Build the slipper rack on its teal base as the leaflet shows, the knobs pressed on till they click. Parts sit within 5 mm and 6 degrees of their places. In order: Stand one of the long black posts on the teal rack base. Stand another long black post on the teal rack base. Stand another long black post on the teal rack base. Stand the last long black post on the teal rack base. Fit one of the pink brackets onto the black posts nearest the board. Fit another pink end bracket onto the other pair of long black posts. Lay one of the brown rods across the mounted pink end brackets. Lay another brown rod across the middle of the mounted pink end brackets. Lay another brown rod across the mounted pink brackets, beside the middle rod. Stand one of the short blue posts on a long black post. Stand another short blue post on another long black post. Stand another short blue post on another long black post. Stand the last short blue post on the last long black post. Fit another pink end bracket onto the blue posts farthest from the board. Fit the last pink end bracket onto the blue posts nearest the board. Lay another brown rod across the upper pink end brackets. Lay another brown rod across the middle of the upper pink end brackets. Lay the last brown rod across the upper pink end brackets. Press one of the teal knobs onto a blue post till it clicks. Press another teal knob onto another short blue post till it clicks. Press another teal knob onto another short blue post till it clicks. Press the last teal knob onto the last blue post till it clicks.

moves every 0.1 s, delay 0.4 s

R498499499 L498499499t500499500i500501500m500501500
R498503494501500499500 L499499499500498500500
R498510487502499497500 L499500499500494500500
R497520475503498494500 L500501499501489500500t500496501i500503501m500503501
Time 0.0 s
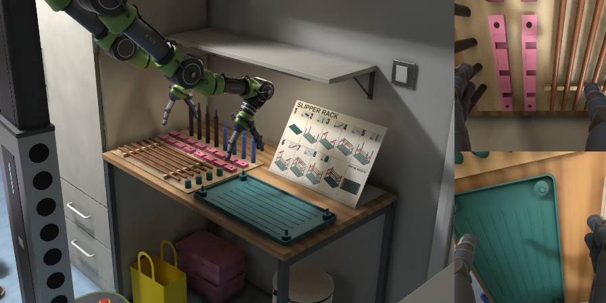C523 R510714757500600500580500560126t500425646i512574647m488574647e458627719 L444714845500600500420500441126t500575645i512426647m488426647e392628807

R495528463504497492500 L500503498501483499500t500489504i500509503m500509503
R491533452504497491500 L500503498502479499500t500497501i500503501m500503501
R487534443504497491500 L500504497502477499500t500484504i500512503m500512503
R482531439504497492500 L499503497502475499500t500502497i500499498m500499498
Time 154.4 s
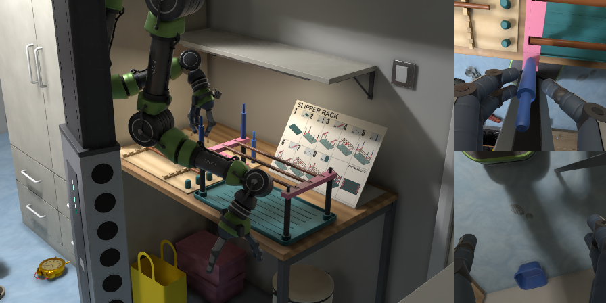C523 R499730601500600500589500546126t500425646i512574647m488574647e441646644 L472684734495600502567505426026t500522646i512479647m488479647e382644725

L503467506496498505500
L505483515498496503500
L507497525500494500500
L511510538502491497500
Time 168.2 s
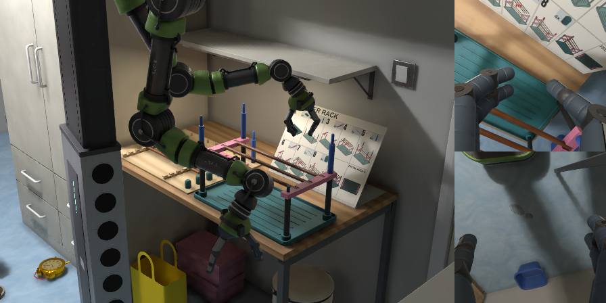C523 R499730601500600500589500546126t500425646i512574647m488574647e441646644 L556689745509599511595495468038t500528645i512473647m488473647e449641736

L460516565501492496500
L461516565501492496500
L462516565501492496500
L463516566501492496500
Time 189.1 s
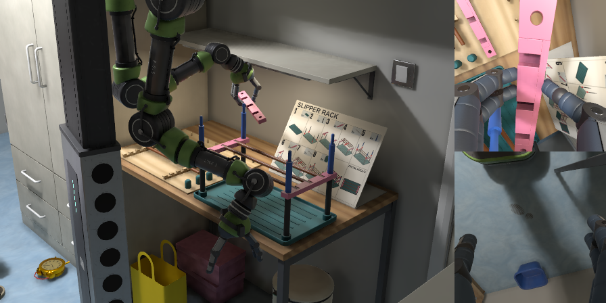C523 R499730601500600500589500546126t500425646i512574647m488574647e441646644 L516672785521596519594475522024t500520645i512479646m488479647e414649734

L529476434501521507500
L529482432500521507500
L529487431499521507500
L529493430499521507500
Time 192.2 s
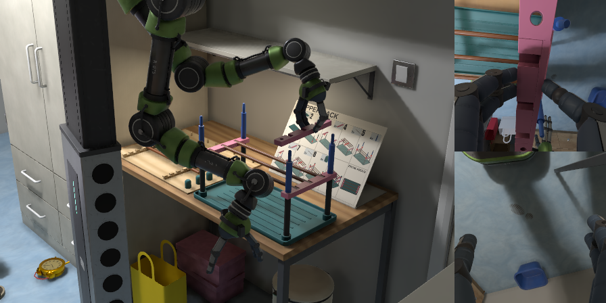C523 R499730601500600500589500546126t500425646i512574647m488574647e441646644 L559663688500600500567500426024t500521645i512479646m488479647e466630720

L516504481499501503500
L511507486
L506510492500500502500
L502513497
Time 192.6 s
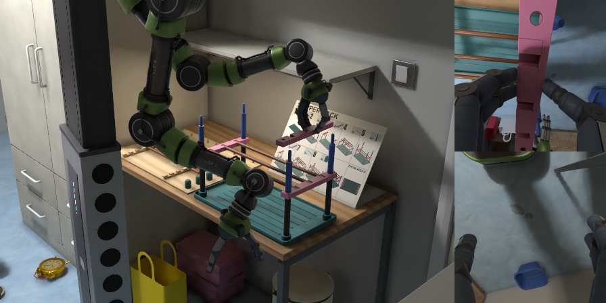C523 R499730601500600500589500546126t500425646i512574647m488574647e441646644 L562664685498600499567501426024t500521645i512479646m488479647e469628718

L499516499
L499518500
L499519500t500483494m500517494
L499519501
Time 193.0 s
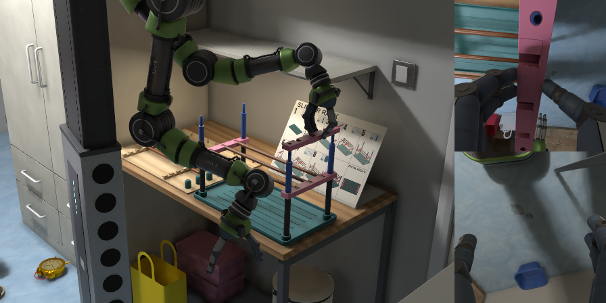C523 R500730601500600500589500546126t500425646i512574647m488574647e441646644 L565667681495600499567503425024t500521645i512479646m488479647e473624716

L498517501
L498512501
hold
hold
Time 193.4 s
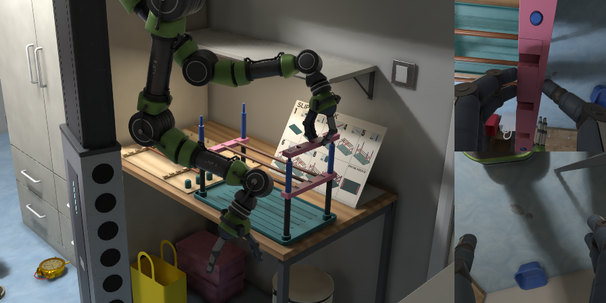C523 R499730601500600500589500546126t500425646i512574647m488574647e441646644 L565673681495600499567503425024t500521645i512479646m488479647e473624716

hold
Lt500487496i500511497m500513496
Lt500495499i500504499m500504499
Lt500501500i500499500m500499500
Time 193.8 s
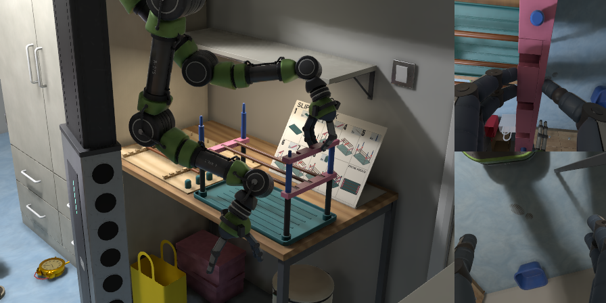C523 R499730601500600500589500546126t500425646i512574647m488574647e441646644 L565676681495600499567503425024t500521645i512479646m488479647e472625717

Lt500502500i500498500m500498500
Lt500503500i500497500m500497500
Lt500504500i500496500m500496500
Lt500507500i500494500m500494500
Lt500505500
Li500497500
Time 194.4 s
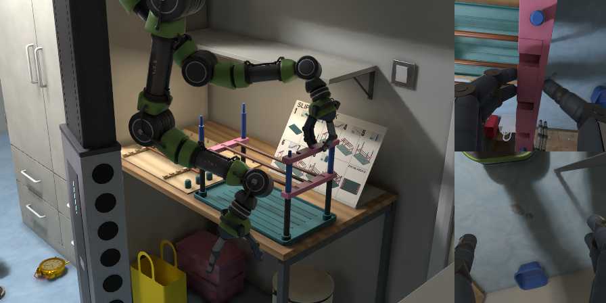C523 R499730601500600500589500546126t500425646i512574647m488574647e441646644 L565676681495600499567503425030t500523645i512477646m488477647e472625717

Lt500501500
Lt500501500
hold
hold
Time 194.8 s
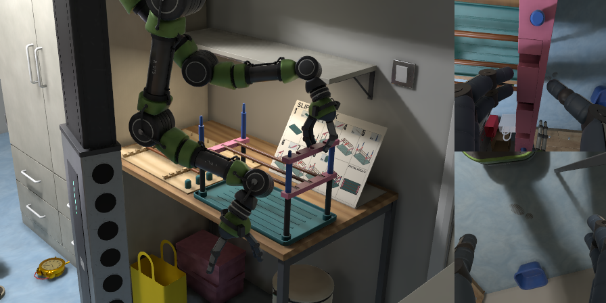C523 R499730601500600500589500546126t500425646i512574647m488574647e441646644 L565676681495600499567503425042t500530645i512471647m488471647e472625717

L499488501t500501500i500499500m500499499
L499478502t500502500i500498500m500498499
L498471505500501499500m500498500
L496472509501502498500
L492479520503505496500
L487486532505507493500
L481491546507511491500
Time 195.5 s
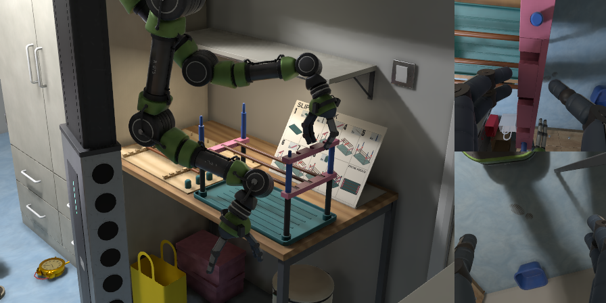C523 R500730601500600500589500546126t500425646i512574647m488574647e441646644 L565671681495600499566503425044t500531645i512470647m488470646e473625717

L476494558508513489500
L473496566510515488500
L471497569511517488500
L470499570511517489500
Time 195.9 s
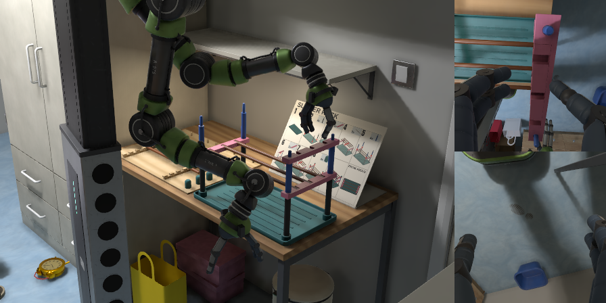C523 R500730601500600500589500546126t500425646i512574647m488574647e441646644 L562666689502600504562502421046t500532645i512470647m488469647e468629720

L470500571512518490500
L471501571512517491500
L471502571513517491500
L471504571513517492500
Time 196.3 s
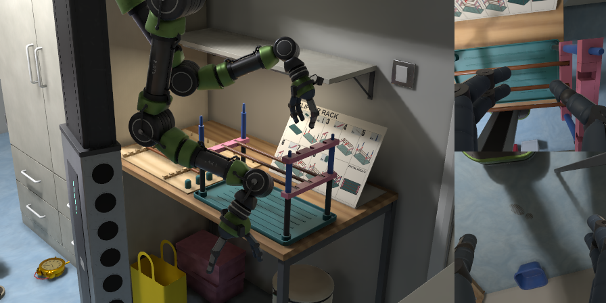C523 R499730601500600500589500546126t500425646i512574647m488574647e441646644 L555665710516598513547503412046t500532645i512470647m488469647e456638728

L470506571513517492500
L471508570513516493500
L471511570514515494500
L471513569514515495500
